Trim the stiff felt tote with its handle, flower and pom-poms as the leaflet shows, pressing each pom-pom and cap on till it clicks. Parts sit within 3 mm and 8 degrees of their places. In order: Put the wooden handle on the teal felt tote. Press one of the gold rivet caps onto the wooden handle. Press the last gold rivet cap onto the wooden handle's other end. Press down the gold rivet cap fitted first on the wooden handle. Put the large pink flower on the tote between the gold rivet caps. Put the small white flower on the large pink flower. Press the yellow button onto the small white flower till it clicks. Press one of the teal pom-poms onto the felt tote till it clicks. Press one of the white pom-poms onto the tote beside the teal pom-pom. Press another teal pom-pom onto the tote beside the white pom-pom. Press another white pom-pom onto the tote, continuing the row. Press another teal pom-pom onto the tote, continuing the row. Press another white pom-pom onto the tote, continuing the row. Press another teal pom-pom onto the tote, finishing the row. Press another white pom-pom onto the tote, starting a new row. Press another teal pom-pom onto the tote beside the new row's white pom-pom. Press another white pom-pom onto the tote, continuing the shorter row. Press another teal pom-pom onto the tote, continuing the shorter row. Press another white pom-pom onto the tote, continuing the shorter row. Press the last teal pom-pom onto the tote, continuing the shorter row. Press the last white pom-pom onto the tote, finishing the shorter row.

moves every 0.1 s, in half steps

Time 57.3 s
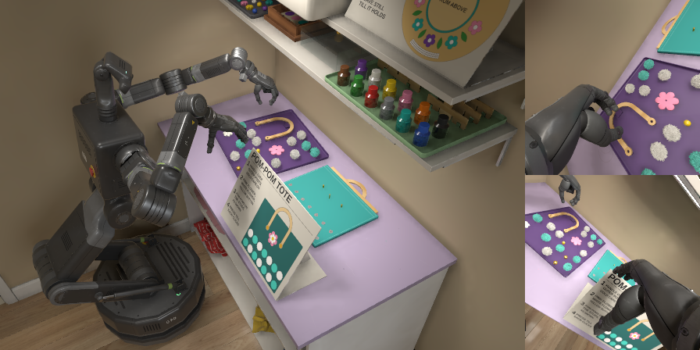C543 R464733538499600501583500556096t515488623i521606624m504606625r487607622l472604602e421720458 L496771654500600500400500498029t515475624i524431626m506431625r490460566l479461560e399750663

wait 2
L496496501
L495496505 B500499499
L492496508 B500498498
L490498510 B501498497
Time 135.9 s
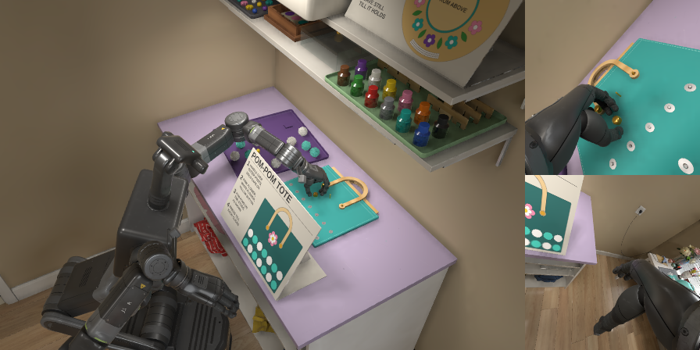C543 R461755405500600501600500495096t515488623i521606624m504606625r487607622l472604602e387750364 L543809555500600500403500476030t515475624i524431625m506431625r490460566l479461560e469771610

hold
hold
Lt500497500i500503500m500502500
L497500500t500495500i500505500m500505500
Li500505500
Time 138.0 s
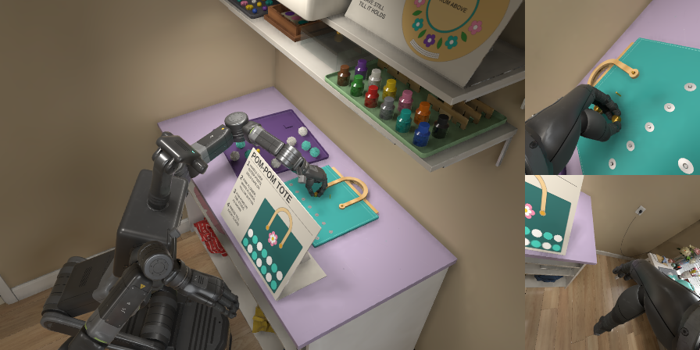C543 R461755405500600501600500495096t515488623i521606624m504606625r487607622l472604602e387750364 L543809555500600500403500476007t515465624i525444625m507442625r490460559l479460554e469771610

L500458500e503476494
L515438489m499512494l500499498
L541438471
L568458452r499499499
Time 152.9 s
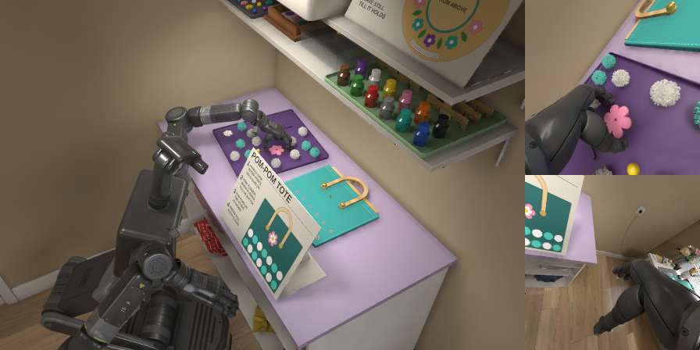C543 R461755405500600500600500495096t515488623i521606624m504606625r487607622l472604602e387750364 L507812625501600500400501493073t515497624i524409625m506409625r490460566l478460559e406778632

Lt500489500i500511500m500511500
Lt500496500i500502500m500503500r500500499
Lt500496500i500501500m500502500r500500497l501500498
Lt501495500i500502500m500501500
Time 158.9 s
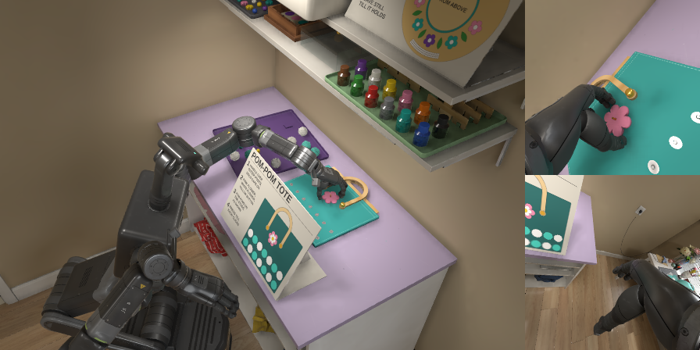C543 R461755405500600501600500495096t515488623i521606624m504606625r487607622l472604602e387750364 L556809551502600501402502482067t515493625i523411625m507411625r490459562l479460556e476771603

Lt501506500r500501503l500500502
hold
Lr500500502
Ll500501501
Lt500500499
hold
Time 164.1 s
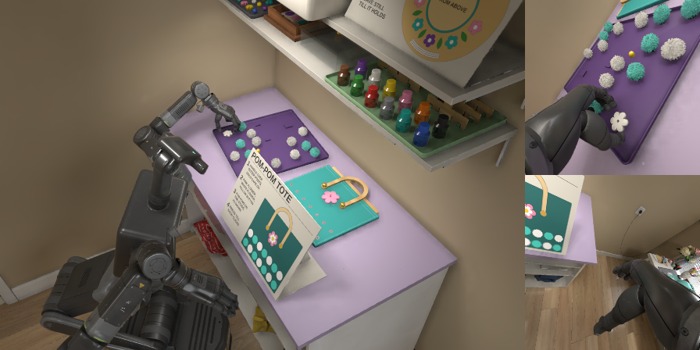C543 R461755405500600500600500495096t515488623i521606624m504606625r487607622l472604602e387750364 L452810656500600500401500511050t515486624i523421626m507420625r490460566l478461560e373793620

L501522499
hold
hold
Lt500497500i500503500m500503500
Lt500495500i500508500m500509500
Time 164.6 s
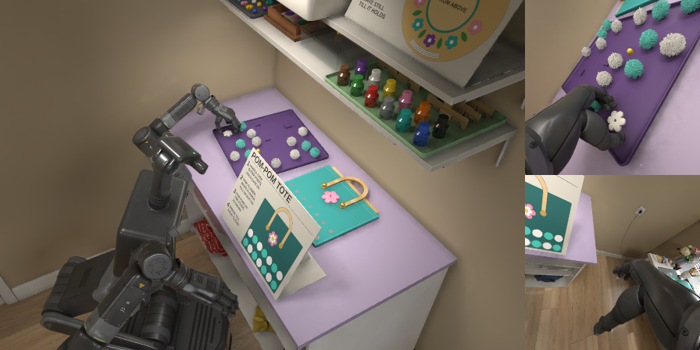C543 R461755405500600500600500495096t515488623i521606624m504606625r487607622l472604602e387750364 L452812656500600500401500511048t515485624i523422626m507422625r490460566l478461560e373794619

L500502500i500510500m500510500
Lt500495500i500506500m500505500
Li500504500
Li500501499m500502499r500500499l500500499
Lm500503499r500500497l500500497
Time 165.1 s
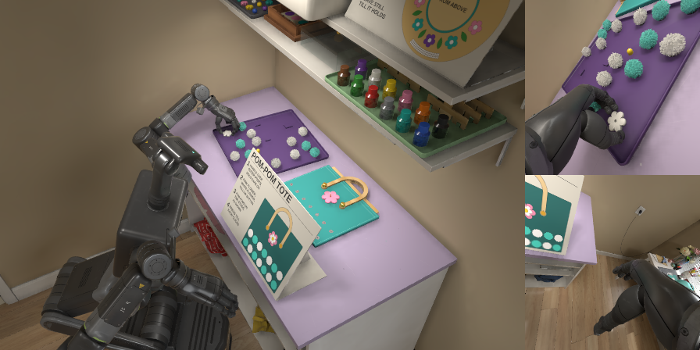C543 R461755405500600501600500495096t515488623i521606624m504606625r487607622l472604602e387750364 L452811656500600500401500511039t515483625i524429626m507428625r490460566l478461560e373794619

Lt500495499i500502499m500504499
Li500502500r500500497
Lr500499498l501499498
Li500502500r500499498
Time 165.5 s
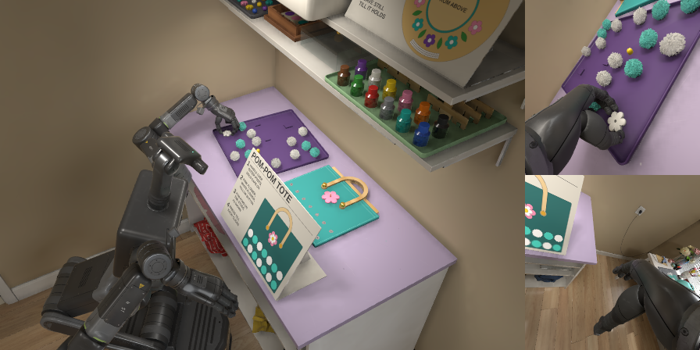C543 R461755405500600501600500495096t515488623i521606624m504606625r487607622l472604602e387750364 L452812656500600500401500511038t515482624i524430625m507430625r490459562l479460556e373793619

Lm500502500r500499498
L501486499
L501460499
L512436489
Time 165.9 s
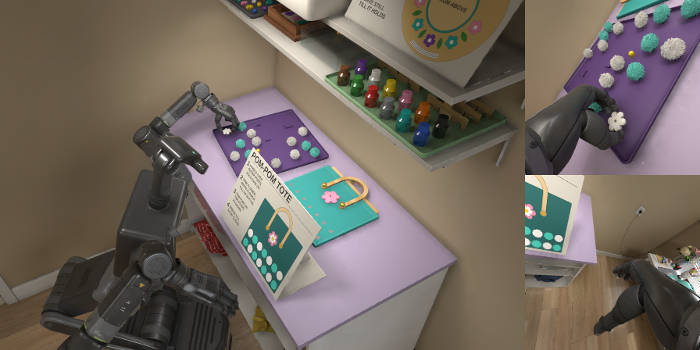C543 R461755405500600500600500495096t515488623i521606624m504606625r487607622l472604602e387750364 L452809656500600500401500511037t515482624i524430625m507429626r490459561l479460555e373792620

L528428472
L551442449e532482520
L570468431500498500500e533488519
L581488419500496500500e530494516
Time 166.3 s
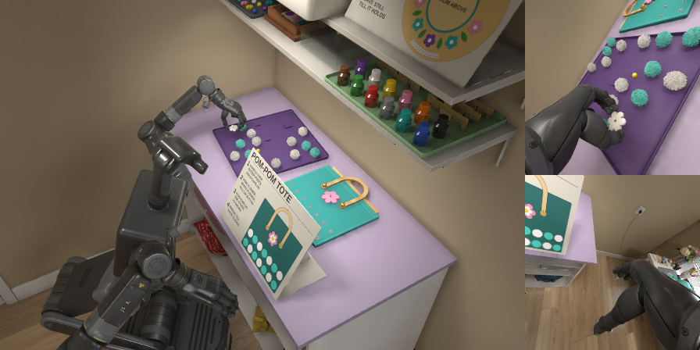C543 R461755405500600500600500495096t515488623i521606624m504606625r487607622l472604602e387750364 L463798645500600500400500510036t515481624i524430625m507430626r490459561l479460555e378789623

L584498414500494500500
L585500412
L585500415500496500500
L585498415499496499500
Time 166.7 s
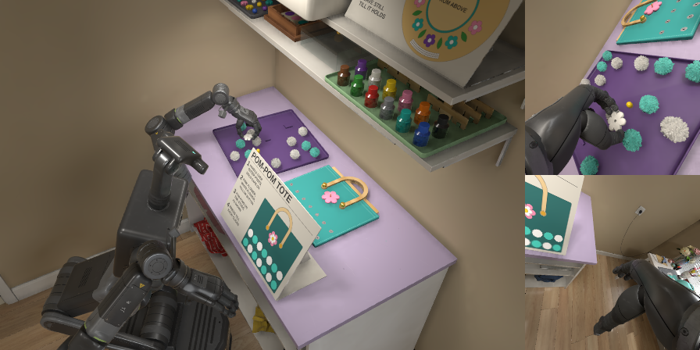C543 R461755405500600500600500495096t515488623i521606624m504606625r487607622l472604602e387750364 L479798629500600500400500507036t515481624i524430625m507430626r490459561l479460555e386785627

L584498414499496499500
L582498415500496500500e575478521
L584498414500496500500e583482520
L585498415t501496500i500502500m500503499
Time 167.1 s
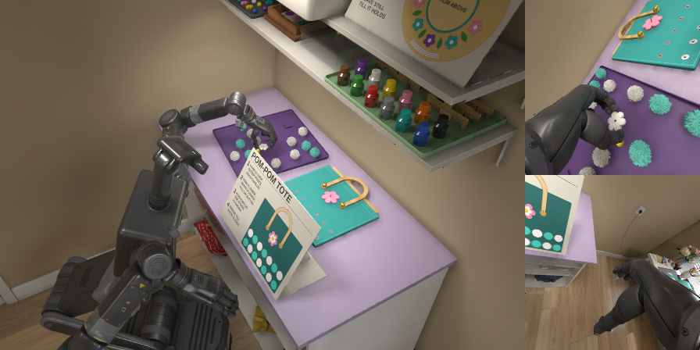C543 R461755405500600500600500495096t515488623i521606624m504606625r487607622l472604602e387750364 L494798614499600500400499504036t515481624i524430625m507430625r490459561l479460555e400781631

L585498415499496499500
L582500415
L582498415500496500500
L582498415501496499500
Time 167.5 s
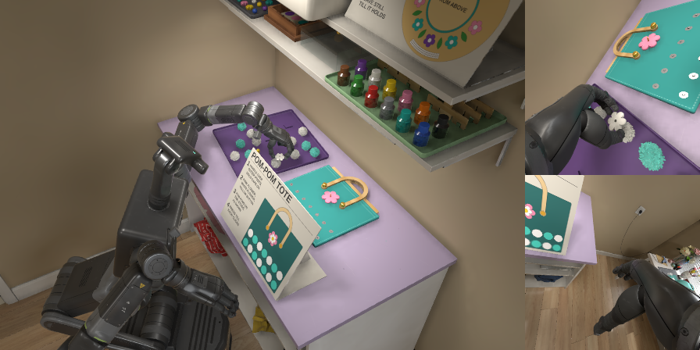C543 R461755405500600500600500495096t515488623i521606624m504606625r487607622l472604602e387750364 L512798596499600500400499501035t516481624i524431625m507430625r490459561l479460555e420776632

L584498414501496499500
L582498415499496499500t499495500i499503500
L582498415499496499500e607478466
L581498416500496500500
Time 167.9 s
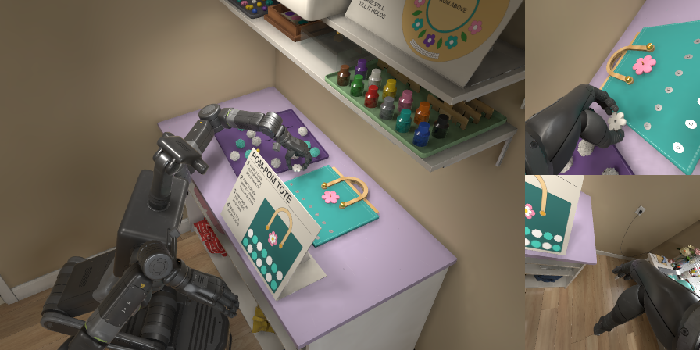C543 R461755405500600500600500495096t515488623i521606624m504606625r487607622l472604602e387750364 L529798579499600500400499499035t515481625i523432626m507430625r490459561l479460555e442772627

L582496415501496499500
L582498415501496499500
L581498416500496497500
L579498418499496499500e587486432
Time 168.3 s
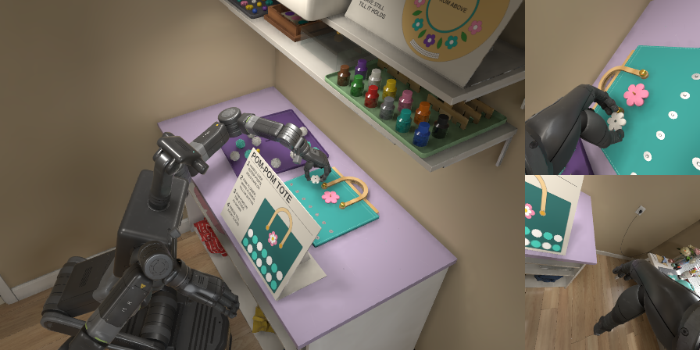C543 R461755405500600500600500495096t515488623i521606624m504606625r487607622l472604602e387750364 L545798562499600500400499496034t515480625i523432626m507430625r490459561l479460555e462769615

L576498420499496499500e580484428
L563506435e563492438
L540522458500498497500e539502459
L518528481
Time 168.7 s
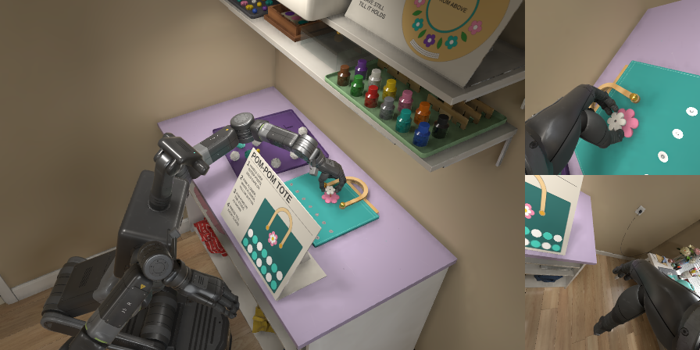C543 R461755404500600501600500495096t515488623i521606624m504606625r487607622l472604602e387750364 L556801551499600500400499494034t515480625i523432626m507430625r490459561l479460555e475767604

L504518496t501495499i500502499
hold
L499498501
hold
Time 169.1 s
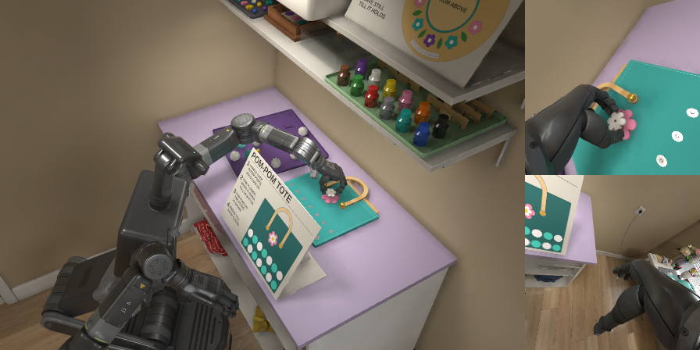C543 R461755405500600501600500495096t515488623i521606624m504606625r487607622l472604602e387750364 L557803550500600500400500494034t515480625i523432625m507430625r490459561l479460555e475768603

hold
hold
L496498501
L494498503
hold
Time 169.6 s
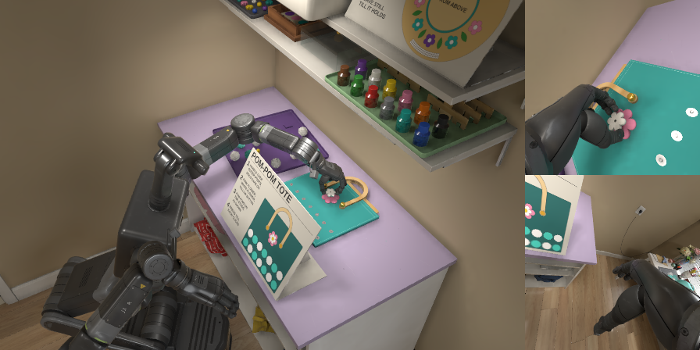C543 R461755405500600501600500495096t515488623i521606624m504606625r487607622l472604602e387750364 L557803550500600500400500494034t515480625i523432625m507430625r490459561l479460555e475768603

L497496503
hold
hold
L501498501501502501500
L503500500501502504500
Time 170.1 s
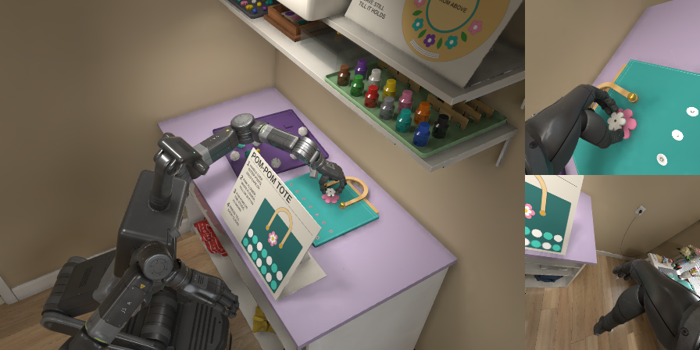C543 R461755405500600501600500495096t515488623i521606624m504606625r487607622l472604602e387750364 L557803551499600500400499495034t515480625i523432625m507431625r490459561l479460555e475768603

hold
L500502500
L499504501500502500500
L499506501
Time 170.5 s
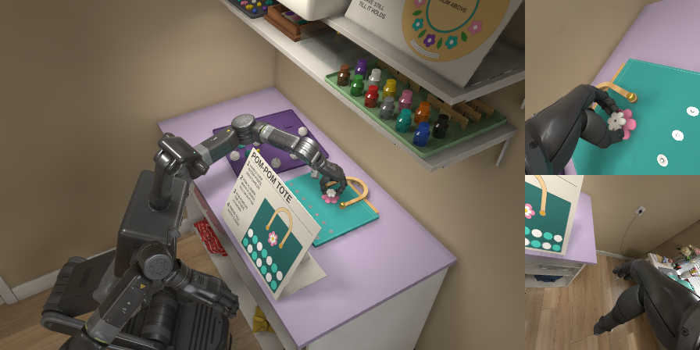C543 R461755405500600501600500495096t515488623i521606624m504606625r487607622l472604602e387750364 L557803551498600501400498496034t515480625i523432625m507431625r490459561l479460555e476768603

L499508501
L497508500
hold
hold
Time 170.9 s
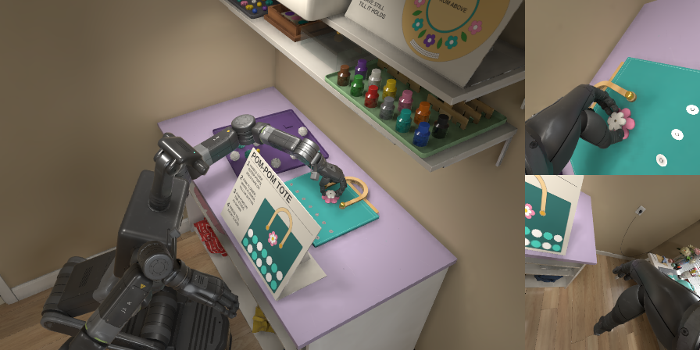C543 R461755405500600501600500495096t515488623i521606624m504606625r487607622l472604602e387750364 L557805551498600501400498496034t515480625i523432625m507431625r490459561l479460555e476769603

L499500501
hold
hold
hold
L499504501
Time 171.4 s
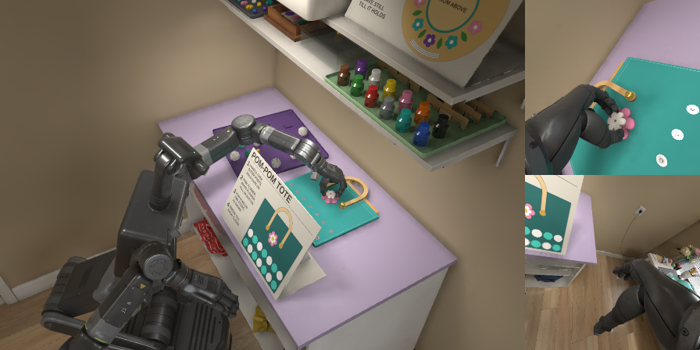C543 R461755405500600501600500495096t515488623i521606624m504606625r487607622l472604602e387750364 L557805551498600501400498496034t515480625i523432625m507431625r490459561l479460555e476769603

L499510501
L497510500
hold
hold
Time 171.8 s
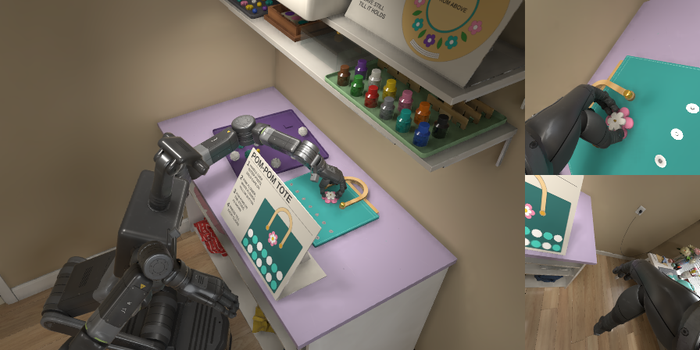C543 R461755405500600501600500495096t515488623i521606624m504606625r487607622l472604602e387750364 L557807551498600501400498496034t515480625i523432625m507431625r490459561l479460555e476770603

hold
Lt500498500i500501500m500501500
Lt500501500i500501500m500501500
Li500499500m500499500
Lt500501500i500498500m500498500
Lt500502500i500497500m500497500
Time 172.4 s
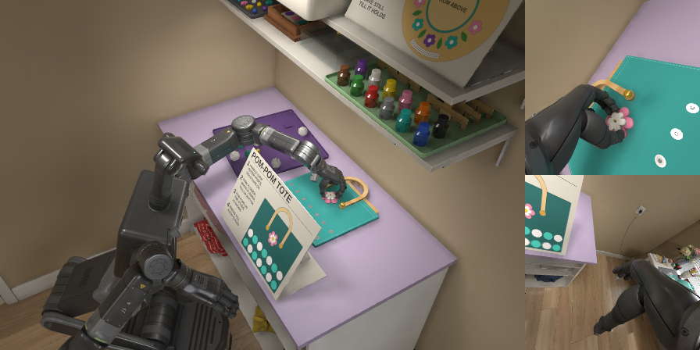C543 R461755405500600501600500495096t515488623i521606624m504606625r487607622l472604602e387750364 L557807551498600501400498496036t515481625i524431625m507430625r490459561l479460555e476770603

Lt500503500i500496500m500496500
Lt500504500i500492500m500493500r500500502l500500501
Lt500502500i500491500r500501503l500501502
Lt500500499i500492500m499495500l500501503
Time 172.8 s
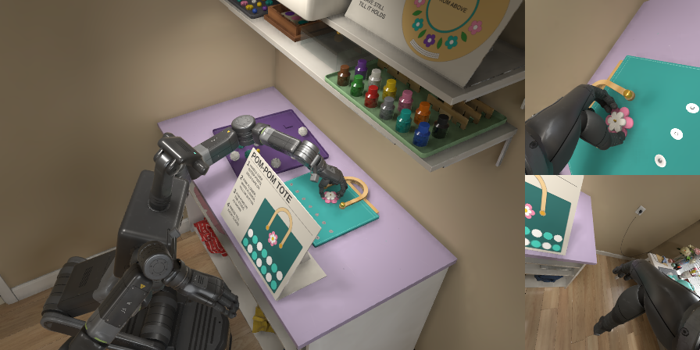C543 R461755405500600501600500495096t515488623i521606624m504606625r487607622l472604602e387750364 L557807551498600501400498496046t515485625i524423625m507424625r490459562l479460556e476770603

Lt500499500i500497500m499497500r500500502
L499498501i500501500r500500502l500500502
Lr500500502
Li500502500
Lm500501500
hold
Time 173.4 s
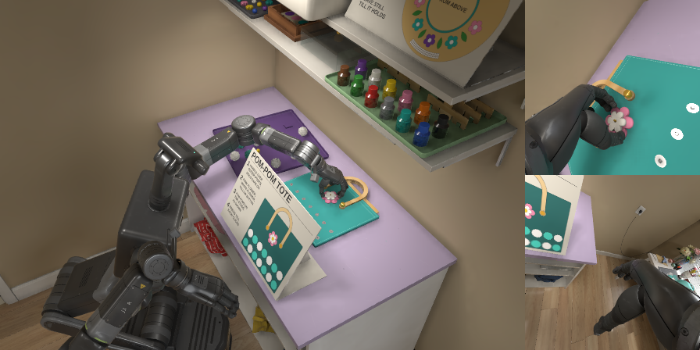C543 R461755405500600501600500495096t515488623i521606624m504606625r487607622l472604602e387750364 L557807551498600501400498496048t515484625i523422625m506421625r490460566l478461559e476770603

L499494501t500497500i500502500m500502500
L497470503t500495500i500508500m501499500
L490446509i500504500
L466446534t500495499i500504500m500499500
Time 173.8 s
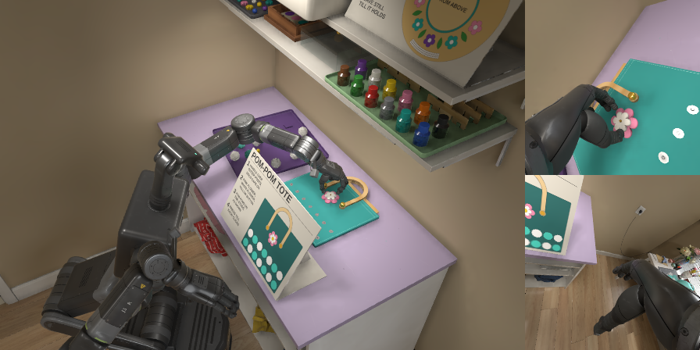C543 R461755405500600501600500495096t515488623i521606624m504606625r487607622l472604602e387750364 L556801552498600501400498496041t515480625i524428625m507421625r490460566l478461559e475768603

L439466561t500495500i500504500
L424484583500498500500e426502570
L418492588t500498500i500501500m500502500e410504573
L415498588t501487497i499506499m500508499r500500498l501500499
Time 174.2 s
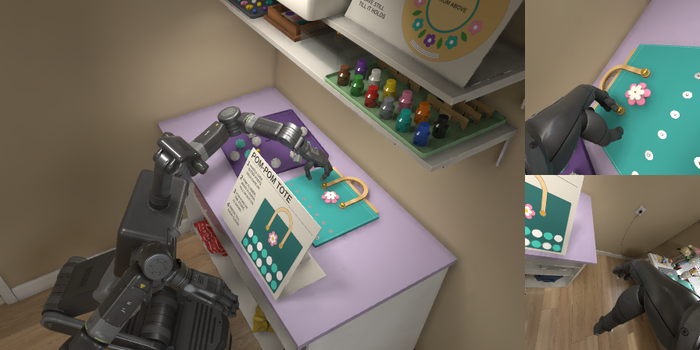C543 R461755405500600501600500495096t515488623i521606624m504606625r487607622l472604602e387750364 L541798567499600501400499495034t515475624i523431625m506422625r490460566l478461559e462768616

L415498585500500500500t500499500i500501500m500504500r500500501l501500500
L413502586m500504500r500500501
L415498588m500504501r500500501
L416496586500498500500
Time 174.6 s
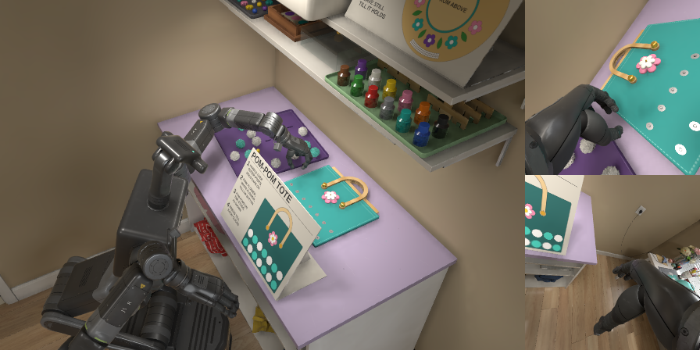C543 R461755405500600501600500495096t515488623i521606624m504606625r487607622l472604602e387750363 L525798584499600501400499495029t515474624i523432625m506429625r490460566l479461559e442771627

L416498586i500499500m500504500
L413498586
L413498586e389524517
L415496588500500500500e389526508
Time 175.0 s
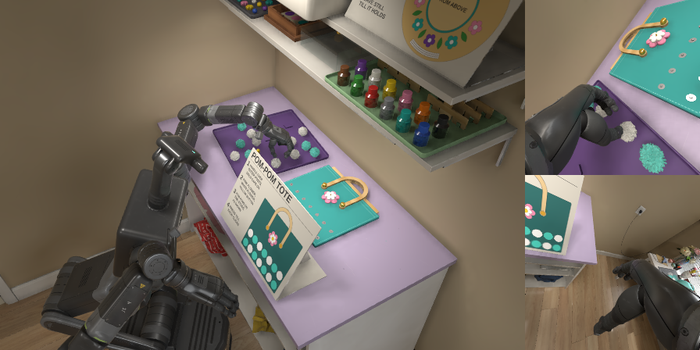C543 R461755405500600501600500495096t515488623i521606624m504606625r487607622l472604602e387750364 L508798601500600500400500494028t515474624i523432625m506431625r490460566l479461559e420775632

L416498586e398530500
L418498585
L418498582
L428498573
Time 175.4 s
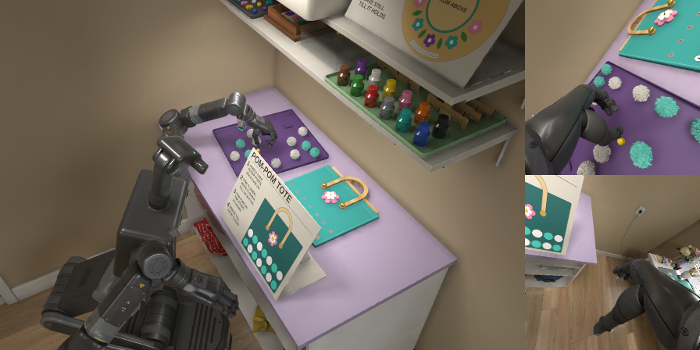C543 R461755405500600500600500495096t515488623i521606624m504606625r487607622l472604602e387750364 L492798618500600500400500494028t515474624i523432625m506431625r490460566l479461559e400781631

L443498557500498500500
L469498534
hold
L499498501
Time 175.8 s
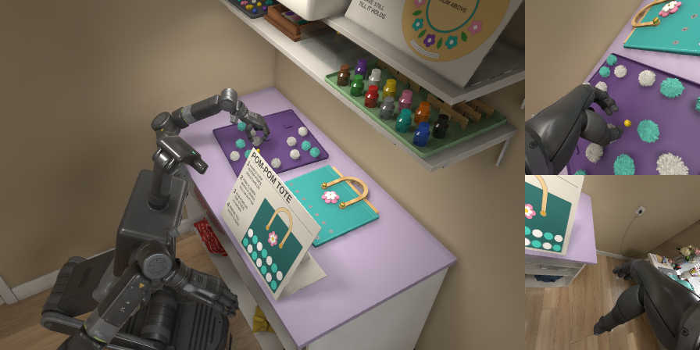C543 R461755405500600500600500495096t515488623i521606624m504606625r487607622l472604602e387750364 L486798624500600500400500493028t515474624i523432625m506431625r490460566l479461559e392783629

hold
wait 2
L501500499
L503500497
hold
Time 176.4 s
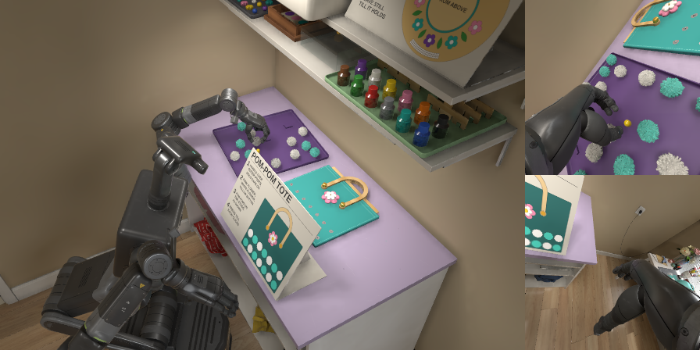C543 R461755405500600500600500495096t515488623i521606624m504606625r487607622l472604602e387750364 L486798624500600500400500493028t515474624i523432625m506431625r490460566l479461559e392782629

hold
hold
L500514497
L501532499
L500544500e485512495
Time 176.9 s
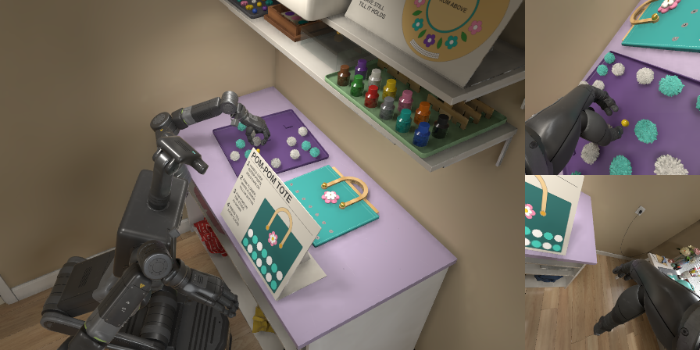C543 R461755405500600500600500495096t515488623i521606624m504606625r487607622l472604602e387750364 L487802624500600500400500493028t515474624i523432625m506431625r490460566l479461559e391782629

L500546500
L500542497
L499538499
L499526499
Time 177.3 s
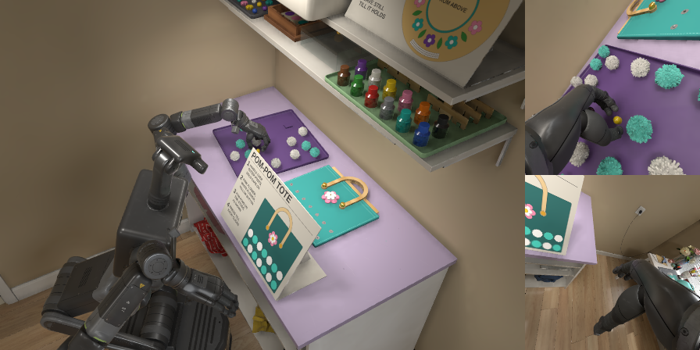C543 R461755405500600500600500495096t515488623i521606624m504606625r487607622l472604602e387750364 L487810623500600500400500493028t515474624i523432625m506431625r490460566l479461559e388784628

L500514500
hold
hold
Lt500497500i500502500m500502500
Lt500495500i500504500m500505500
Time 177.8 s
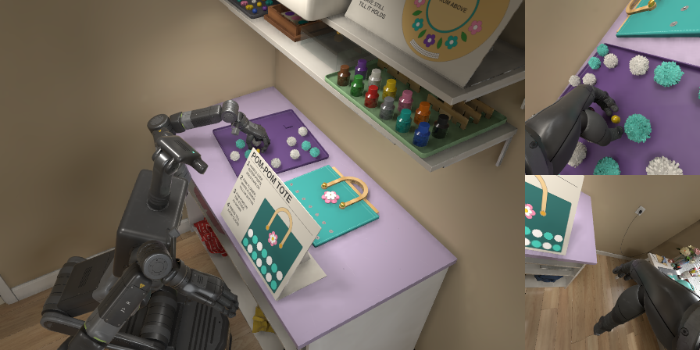C543 R461755405500600501600500495096t515488623i521606624m504606625r487607622l472604602e387750364 L486811623500600500400500493027t515474625i523433625m506432625r490460566l479461559e388784627

Lt500495500
Lt500494500i500504500m500505500
Lt500494499i500504500m500505500
Lt500494499i500504500m500505500
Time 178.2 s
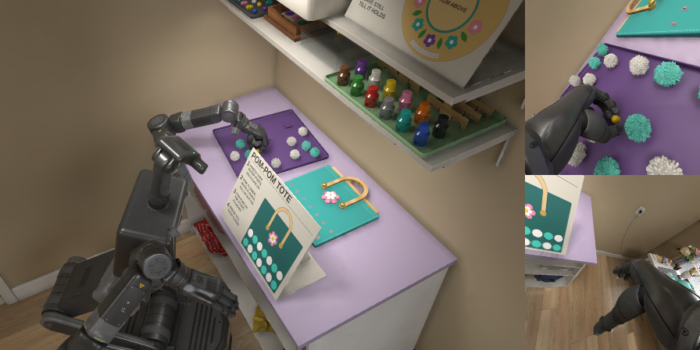C543 R461755405500600500600500495096t515488623i521606624m504606625r487607622l472604602e387750364 L486811623500600500400500493015t515468624i523438625m506439625r490460566l479461559e388784627

Lt500494499i500504500m500505500
Lt500496500i500504500m500505500
Li500504500m500505500
Lt500501500m501500500
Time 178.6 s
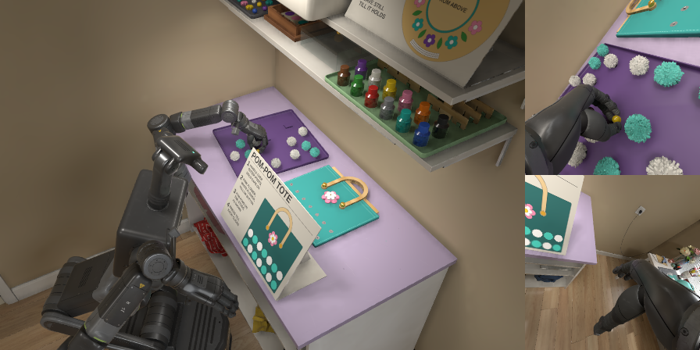C543 R461755405500600501600500495096t515488623i521606624m504606625r487607622l472604602e387750364 L487811623500600500400500493009t515466625i524441626m506443626r490460566l479461559e388784627

Lt501492498i499503499m500503498r500500499
Lt502483494i499506497m499507496r500500497l500500497
Lt503476491i498509496m499510495
Lt502478491i498510496r500500497
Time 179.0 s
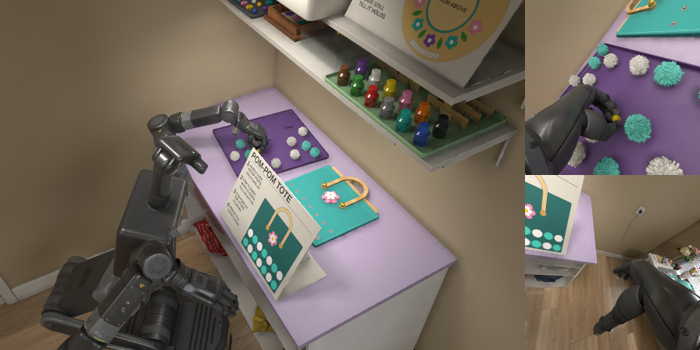C543 R461755405500600500600500495096t515488623i521606624m504606625r487607622l472604602e387750364 L487812623500600500400500493006t516463624i524441625m506444625r490460563l479460557e388784627

Li498511496m500511495r500500497l501500498
Ll501499498
Lr500500497l500499498
Lr500500497l500500498
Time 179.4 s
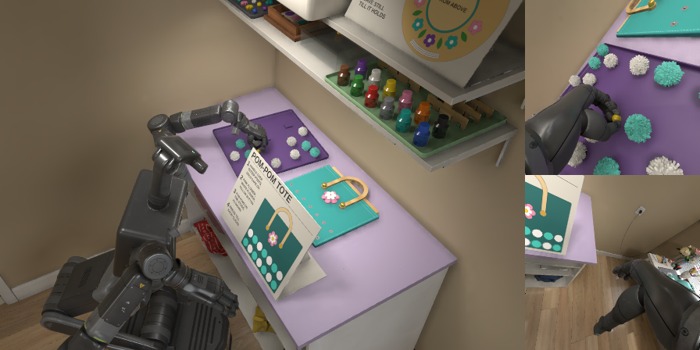C543 R461755405500600500600500495096t515488623i521606624m504606625r487607622l472604602e387750364 L487811624500600500400500493005t516463624i524442625m507443625r490460560l479460554e388784627

L501486499
L501460499r500499497l500499498
L508438490
L521428476
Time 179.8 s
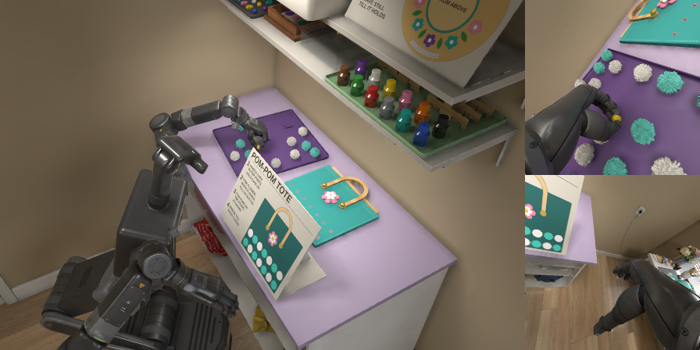C543 R461755405500600500600500495096t515488623i521606624m504606625r487607622l472604602e387750364 L487803623500600500400500493005t516463624i524442625m507443625r490459557l479459552e390783628

L542440457r499499499l500499499
L561466437
L573488423
L578496416t501481492r500498499
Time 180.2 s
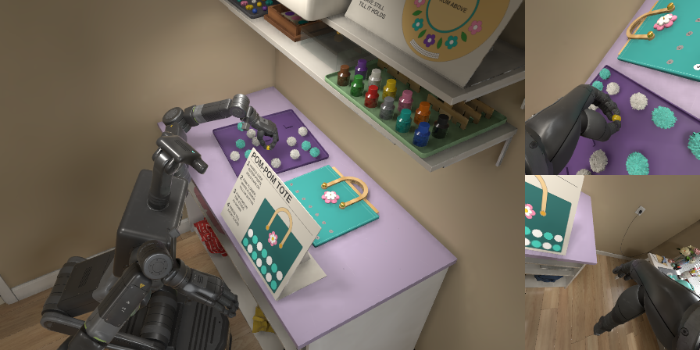C543 R461755405500600500600500495096t515488623i521606624m504606625r487607622l472604602e387750364 L499797610500600500400500493005t516463624i524442625m507443625r490458556l478458551e404779631

L576498418
L576498418
L578498416
L576496418
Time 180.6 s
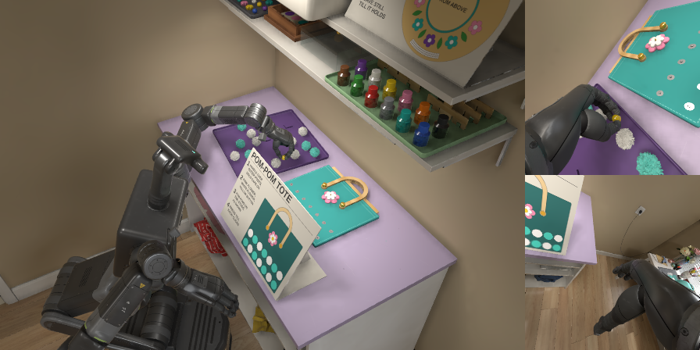C543 R461755405500600500600500495096t515488623i521606624m504606625r487607622l472604602e387750364 L515797594499600500400499493006t516463624i524442625m507444625r490457556l478458551e424774631

L576496418
L576496418e599476473
L575498419e595476465
L578496419499500499500
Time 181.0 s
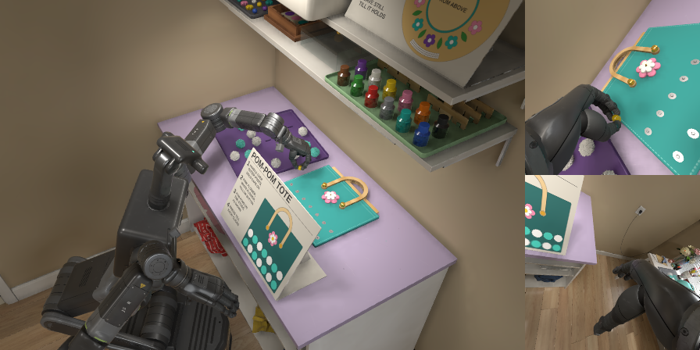C543 R461755405500600500600500495096t515488623i521606624m504606625r487607622l472604602e387750364 L528797580500600500400500493006t516463624i524442625m507444625r490457556l478458551e444770626

L575496419
L575496419
L575496419
L575496419
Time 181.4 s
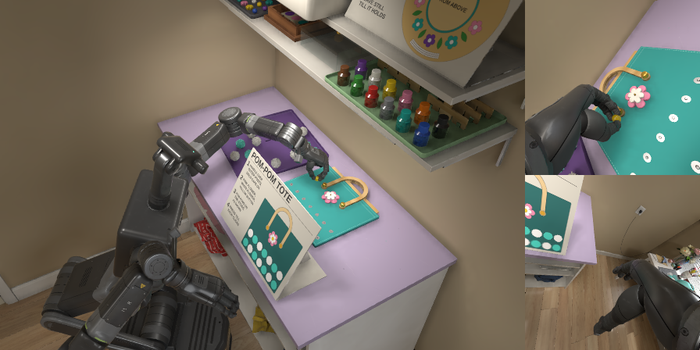C543 R461755405500600500600500495096t515488623i521606624m504606625r487607622l472604602e387750364 L546797562499600500400499493006t516463624i524442625m507444625r490457556l478458551e463768615

L568496426
L556496439e557488443
L539498460e536488459
L518498481
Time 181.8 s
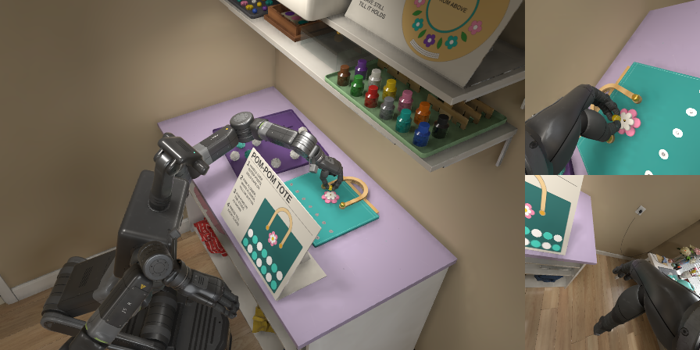C543 R461755405500600501600500495096t515488623i521606624m504606625r487607622l472604602e387750364 L556797551499600500400499493006t516463624i524442625m507444625r490457556l478458551e475766604

hold
hold
hold
hold
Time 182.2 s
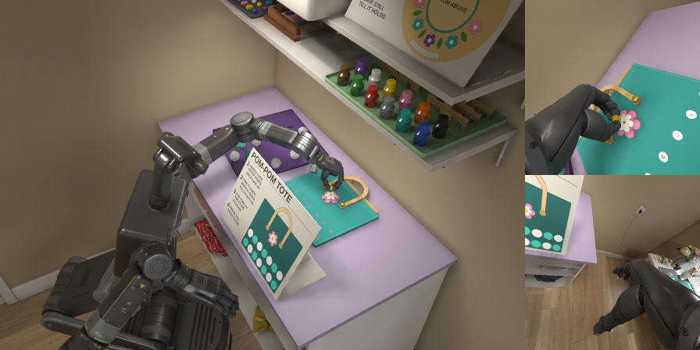C543 R461755405500600501600500495096t515488623i521606624m504606625r487607622l472604602e387750364 L556797551500600500400500493006t516463624i524442625m507444625r490457556l478458551e475765603

hold
L497496503
hold
L497496503
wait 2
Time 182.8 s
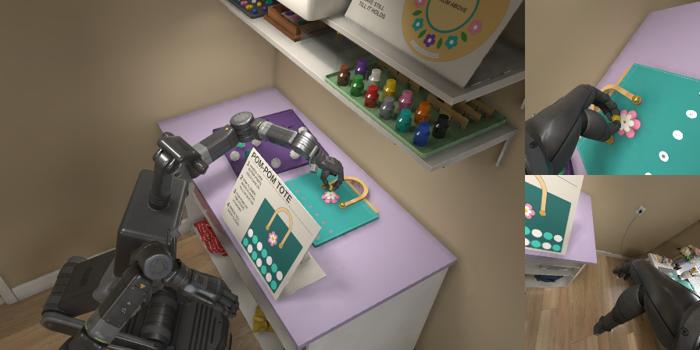C543 R461755405500600501600500495096t515488623i521606624m504606625r487607622l472604602e387750364 L556797551500600500400500493006t516463624i524442625m507444625r490457556l478458551e475765603

L499518501
L499540501
L499548501
L499538501
